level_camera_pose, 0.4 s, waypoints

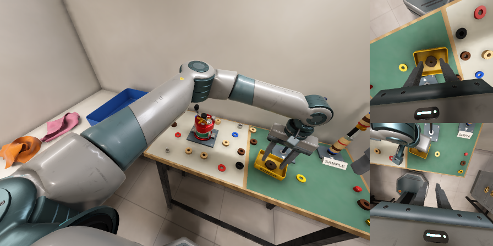R 387 271 150, 0 100 0, 93 0 -37, 29. L 355 501 316, 0 100 0, -82 0 58, 55. Base. Camera 1318, 0 67 74, 100 0 0
R597568287500600500593500463029 L589625329500600500418500558055 B500500500

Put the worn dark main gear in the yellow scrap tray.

L582602325500600500418500558080
